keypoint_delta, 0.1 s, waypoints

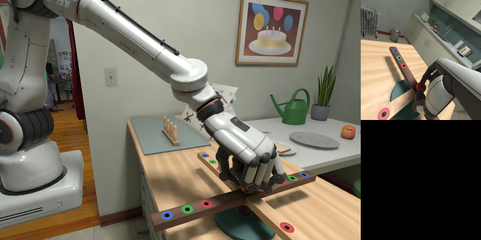R 160 279 378, 8 100 -1, 81 -7 -58, 14, tips 25 42 154, 25 90 156, 9 64 89, -14 61 80, -31 59 72. Base. Camera 367, 0 28 96, 100 -1 0

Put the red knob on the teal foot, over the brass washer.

R500501502513499492478501497t501505499i501494498m500500500r500500500l501499501 B500500500
